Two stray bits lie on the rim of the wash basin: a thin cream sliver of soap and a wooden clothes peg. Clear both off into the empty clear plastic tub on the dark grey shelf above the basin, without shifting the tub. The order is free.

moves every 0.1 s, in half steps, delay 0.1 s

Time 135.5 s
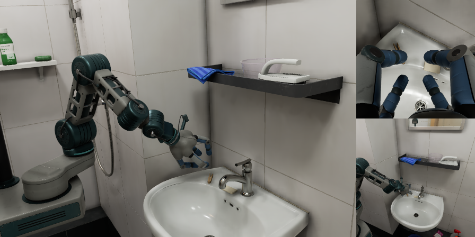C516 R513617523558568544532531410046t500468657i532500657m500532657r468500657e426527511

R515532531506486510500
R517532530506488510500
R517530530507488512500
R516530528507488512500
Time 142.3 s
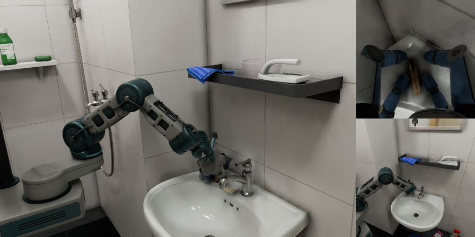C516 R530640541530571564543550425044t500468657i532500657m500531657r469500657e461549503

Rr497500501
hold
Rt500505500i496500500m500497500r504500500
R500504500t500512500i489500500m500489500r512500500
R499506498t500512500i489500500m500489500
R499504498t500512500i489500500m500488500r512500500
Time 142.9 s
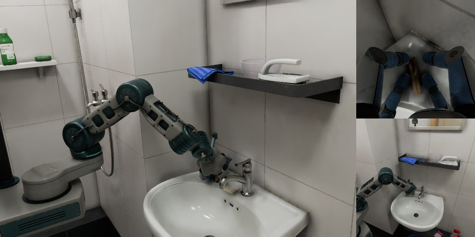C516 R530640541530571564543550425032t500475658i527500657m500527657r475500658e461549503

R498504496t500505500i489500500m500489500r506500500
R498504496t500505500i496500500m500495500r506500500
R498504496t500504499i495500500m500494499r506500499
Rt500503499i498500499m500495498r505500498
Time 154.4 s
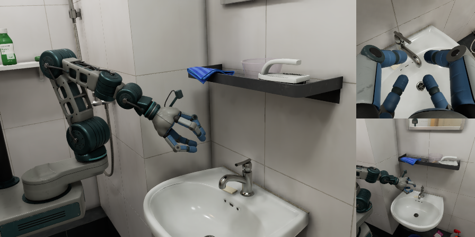C516 R508591498579561494451556433046t500467658i533500658m500532658r468500657e397521526

R527592549499474498500e598492464
R535586544501466497500e612506447
R541580541501462497500e616522435
R545574535501460497500e613536427
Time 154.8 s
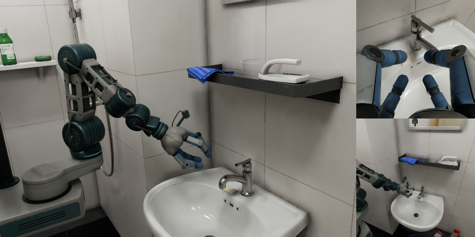C516 R514611509579561506463556426046t500467658i533500658m500532658r468500657e416519519

R548568532501460497500e611546424
R553562528503460497500e607552423
R553556523503462497500
R549546519501466497500
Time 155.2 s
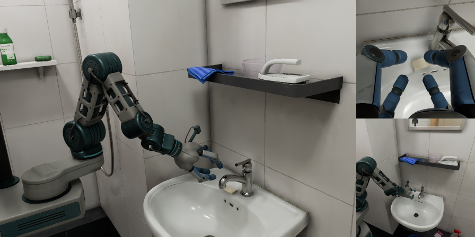C516 R523625516575560529486557419046t500467658i533500658m500532658r468500657e439528504

R538534514501472497500
R530522509501480497500
R521514504501486497500
hold
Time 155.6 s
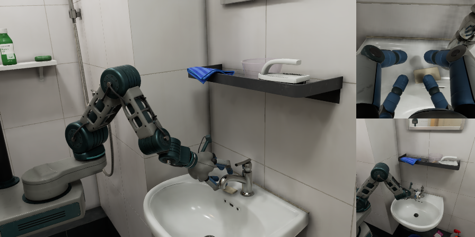C516 R531634520569558543503557418046t500467658i533500658m500532658r468500657e452537496

hold
R500500500
hold
hold
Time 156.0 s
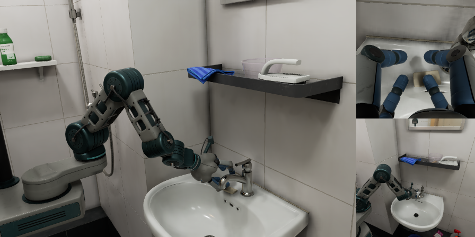C516 R533635520568558546506557418046t500467658i533500658m500532658r468500657e454539494

hold
R507502501
R514508503
R514514503
R509516501
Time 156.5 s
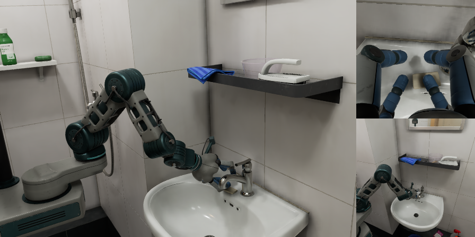C516 R534635520568558546506558418046t500467658i533500658m500532658r468500657e456540494

R504514498
R502508499
R498506505
R496504510m500502500
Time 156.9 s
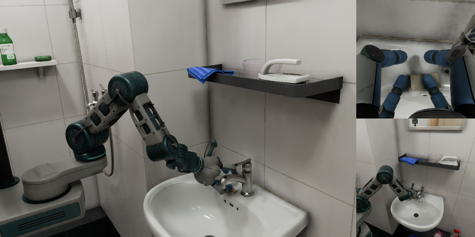C516 R535638521568558546506558418044t500467658i533500658m500531657r468500657e457542494

R492504518m500503501
R493502525m500504501
R492502527m500505501
R490502528
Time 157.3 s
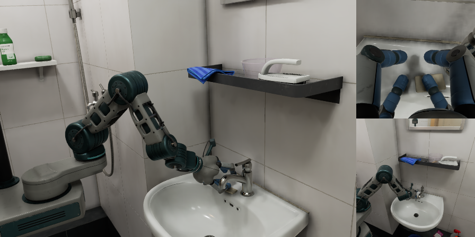C516 R534638524568558545506557418043t500467658i533500658m500530657r468500657e457541496

R489504526m500505502
R492504527m500505502
R492504527m500505502
R490504528m500506502
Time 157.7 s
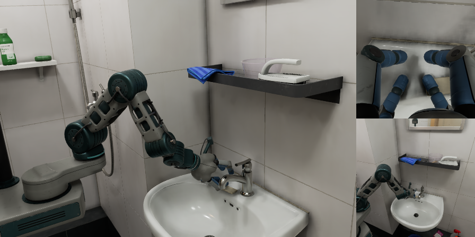C516 R533638529568557545506557418044t500467658i533500658m500531657r468500657e456540499

R492504523
R495498515m500502500
R497492508m500498499
R499484503m500497499
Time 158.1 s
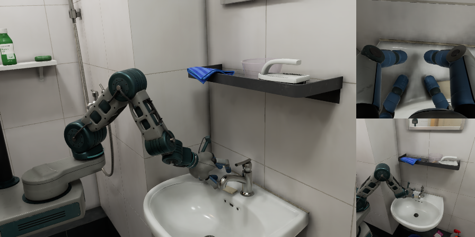C516 R531638533568558545506557418050t500467657i533500658m500536659r468500657e456540502

R500480500
R500478500m500498500
R500486500
hold
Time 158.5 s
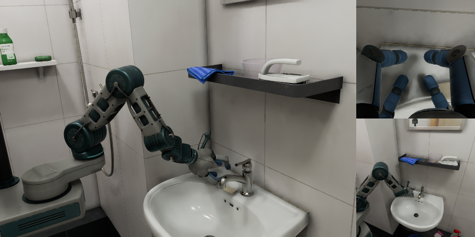C516 R531635533568558545506557418047t500467658i533500658m500534658r468500657e454537503

hold
R504498498500498500500t500494500i506500500m500505500r494500500
R509496496499498503500t500482500i518500500m500517500r482500500
R513494495496498506500t500474500i526500500m500526500r474500500
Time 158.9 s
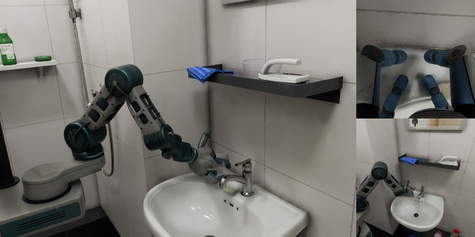C516 R531634533568558546506557418048t500466658i533500658m500533658r467500657e453537503

R515494494496496506500
R515494494496496506500
R510496494494496507500
R507496497494498507500
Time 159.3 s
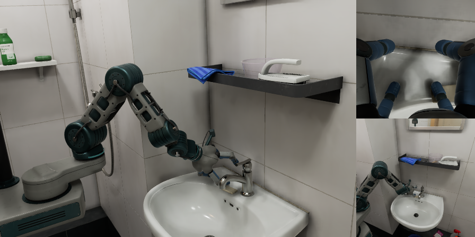C516 R534633532564562546506556417097t500441658i557500658m500557658r443500658e453536504

R507496497494498507500
R509498496495496509500
R509496496496496506500
R507498497496498506500
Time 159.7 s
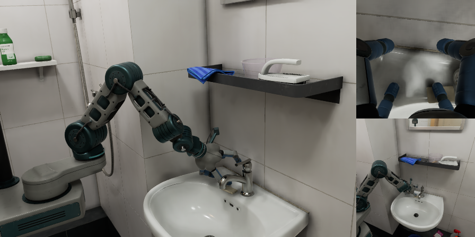C516 R536632531559567545505552415099t500441658i559500658m500559658r441500657e453535505

R504498498495498504500
R502498499497498503500
R504498498499498503500
hold
